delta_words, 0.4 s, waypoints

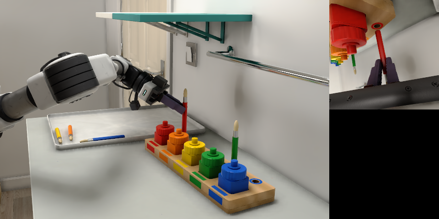R 51 279 1052, 83 48 -28, 31 2 95, 12. Base. Camera 402, 0 26 97, 100 -1 0

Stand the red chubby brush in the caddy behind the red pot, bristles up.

R right 1 down 4 tipaway 0 close 4 B500500501
